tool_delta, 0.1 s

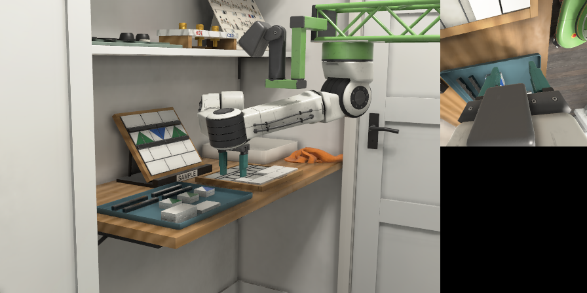R 45 361 1725, 2 100 -1, 85 -2 -53, 63. Base. Camera 438, 0 16 99, 100 -1 0

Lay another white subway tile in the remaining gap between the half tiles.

R446505500500500500500 B500500500
